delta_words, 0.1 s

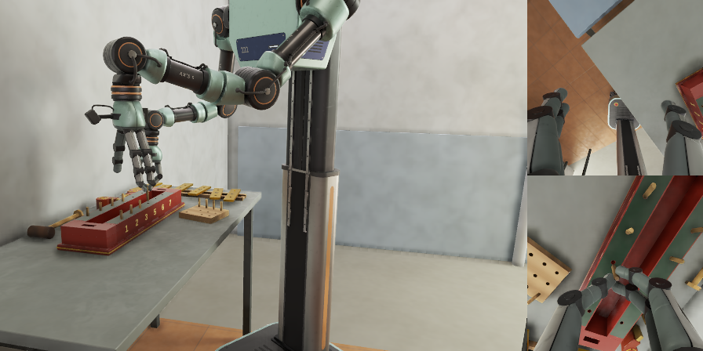R -402 331 1384, -6 100 -8, -94 -8 -33, 0, tips 0 -8 145, 12 9 147, -12 3 144. L -276 167 831, 0 100 0, -64 0 77, 126, tips 0 75 145, 12 -74 147, -12 -74 147. Base. Camera 1222, 0 20 98, 100 -2 0

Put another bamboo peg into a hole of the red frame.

R right 2 down 5 near 4 tipleft 1t500505498i500491496m500499500 L right 0 B500500500
